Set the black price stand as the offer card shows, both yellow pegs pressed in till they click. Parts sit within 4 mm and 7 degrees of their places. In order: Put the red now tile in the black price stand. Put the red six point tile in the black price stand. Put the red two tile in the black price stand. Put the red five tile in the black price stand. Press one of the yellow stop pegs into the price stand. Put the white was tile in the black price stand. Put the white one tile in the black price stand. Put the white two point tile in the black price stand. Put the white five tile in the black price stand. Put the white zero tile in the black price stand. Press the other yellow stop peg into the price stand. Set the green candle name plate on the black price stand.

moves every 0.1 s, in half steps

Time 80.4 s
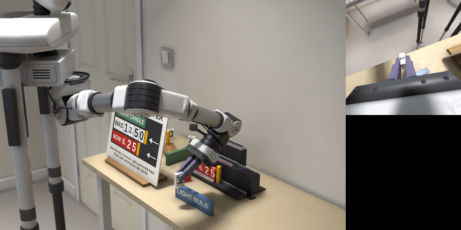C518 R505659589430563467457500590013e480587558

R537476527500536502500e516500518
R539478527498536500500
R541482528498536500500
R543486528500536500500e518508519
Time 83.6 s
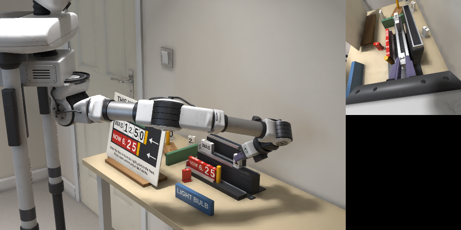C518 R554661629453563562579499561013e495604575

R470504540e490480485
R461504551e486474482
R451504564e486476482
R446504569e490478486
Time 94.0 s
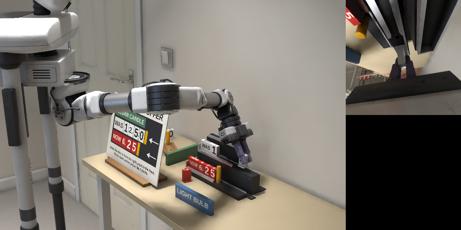C518 R562661619536581453579500561013e492591573

R495510507
R488518515500498500500
R488518516
R490512513
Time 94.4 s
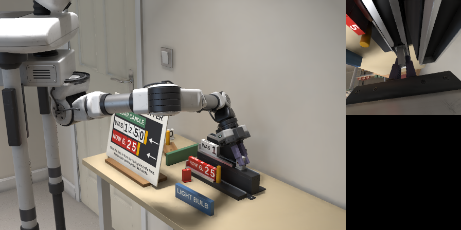C518 R560664622536581454579500562013e493592574

R490506513
R488506516
R483506522
R478506529
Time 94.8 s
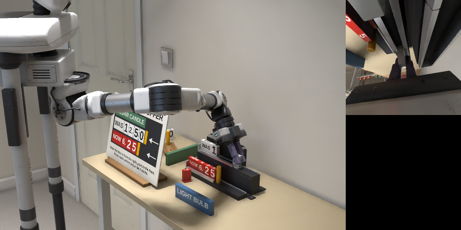C518 R557664625536581454579500562013e494592576

R468506540
R461506549
R461506549
R464506545
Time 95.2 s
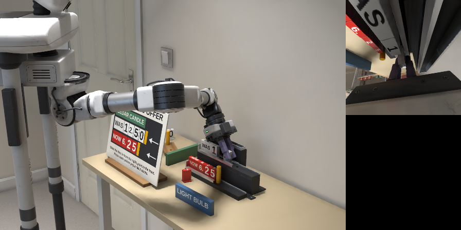C518 R550664635536581454579500562013e496592581

R471506534e510510517
R481506524
R486506516
R486506514500500500510
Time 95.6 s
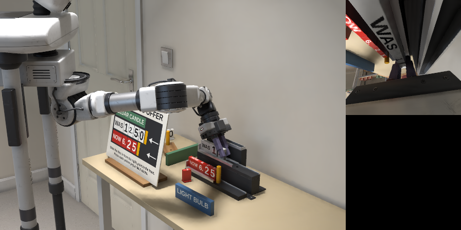C518 R546664640537581454579499562013e498593584

R491506509500500500508
R495506503500500502500
hold
hold
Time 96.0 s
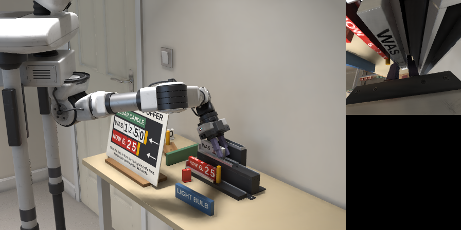C518 R545665641536581454579500562021e498593585

hold
hold
hold
R500480500
R498456498
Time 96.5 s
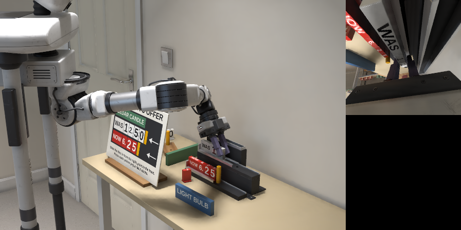C518 R545661641536581454579500562021e498592585

R491438493
R482434485
R462454469
R443480456
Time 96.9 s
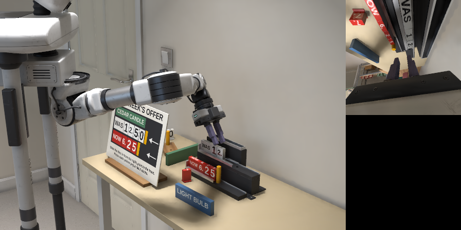C518 R538650636536581454579500562021e494585579

R445492458e472492452
R458496468
R478500483
R493500495
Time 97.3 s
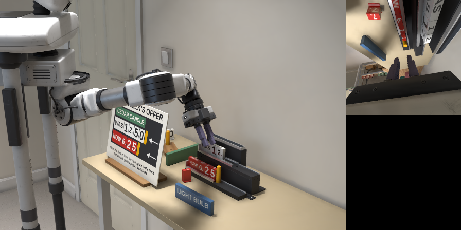C518 R531649631536581454579500562021e489583571

hold
hold
B502498500
B507492500
B513483500
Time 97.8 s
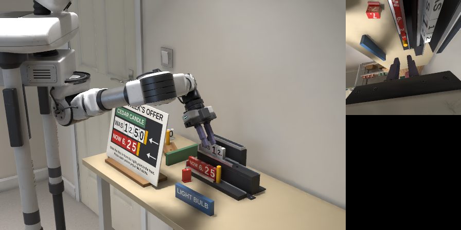C518 R532649630536581454579500562021e490583570

B519475500
B524469500
B528466500
B529464500
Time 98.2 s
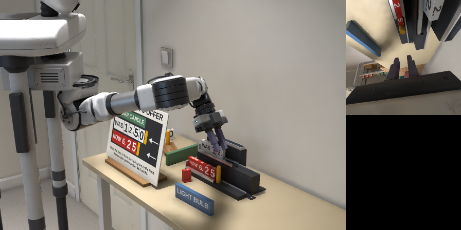C518 R542649616536581454579500561021e500583557

B528464500
B526466500
B523471500
B518478500
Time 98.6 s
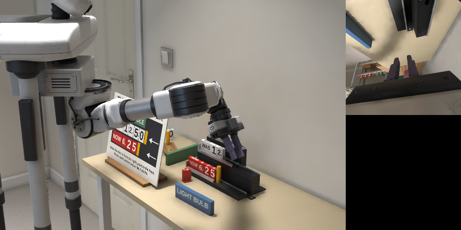C518 R553650601536581454579500561021e511583542

B512486500
hold
hold
hold
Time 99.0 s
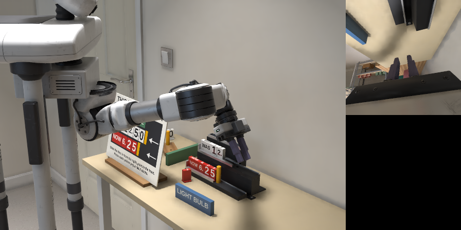C518 R556650598536581454579500561021e514583539

hold
hold
hold
hold
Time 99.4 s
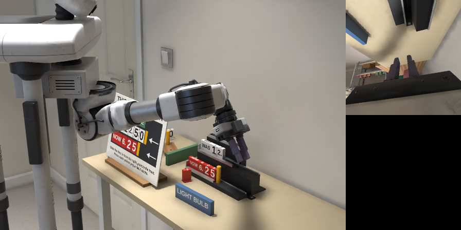C518 R556650598536581454579500561021e514583539

R486496516500504500521
R470492530500508500500
R458494543500518500500e522490547
R453500546500530500500e523476566
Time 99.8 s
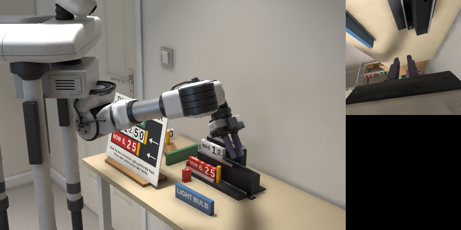C518 R550648603533581451583500556025e517582544

R456504542500536500500e523482568
R461504537500538500482
R463506531500538500500e517500551
R466506530500538502500e509482552
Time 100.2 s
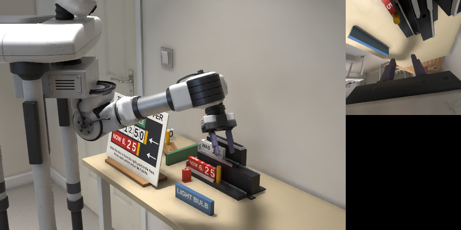C518 R541650612518581444595500530042e521580557

R465504532500538500500e508484547
R465504532500538500500
R466506530500538500500
R467506532500538500500
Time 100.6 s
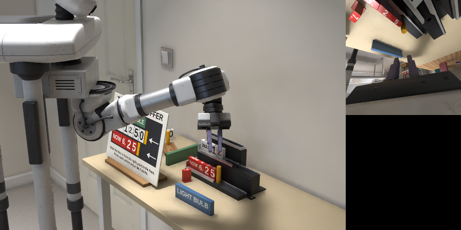C518 R534651619501581441600500501022e523579566

R467506534500538502500
R465506532500540502500
R465508532500538500500
R467508532500538500500
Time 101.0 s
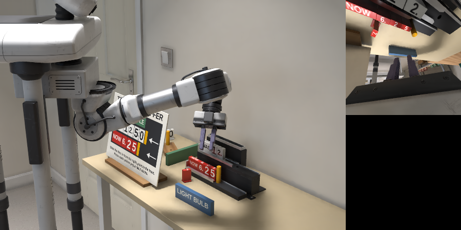C518 R526652626483581443596500472022e525582572

R467506534500538500500
R467506534500538500500
R467506536500538500500
R467508536500538500500
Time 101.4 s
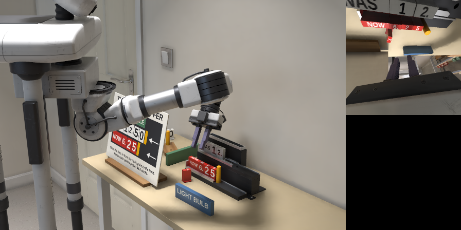C518 R519653633468581451584500445022e526583575

R467508534500538500500
R467508534500538500521
R467508536500538500500
R467508536500540500500
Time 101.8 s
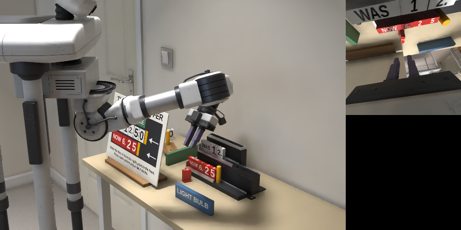C518 R511655641455581462564499423023e527585577

R469508536502540500500
R469506536502538500500
R469506536500538500500
R471508536500538500500
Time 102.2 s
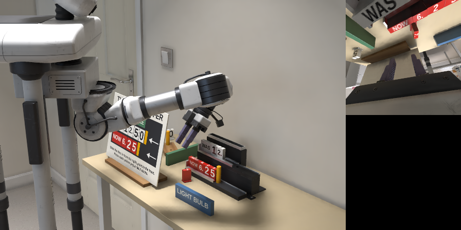C518 R504657649446581477539500408043e527585576

R471508536500538500500
R471508536500538500500
R471508536500538500500
R473508539500538500500
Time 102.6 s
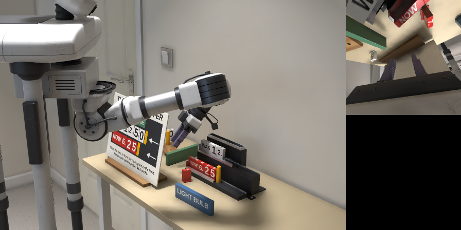C518 R498659657442581493511499401043e527585575

R473508539502540500500
R473510537502540500500
R473510535500538500500
R473508537500538500500
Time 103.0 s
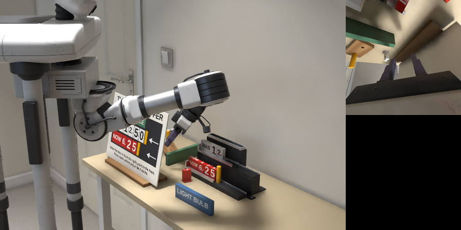C518 R492661665442581511481500402043e526583574

R473508537500538500500
R475510537500538500500e500500498
R475510537500538498500e500500500
R475510537500538498500e499494504
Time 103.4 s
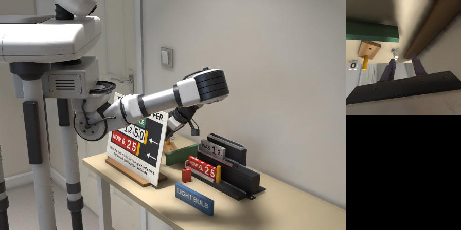C518 R487663673447581525457500410043e526582574

R475510537500538500500e501498510
R473512539500538500500e499494520
R468518544500538500500e492470543
R463520549500536500500e480444570
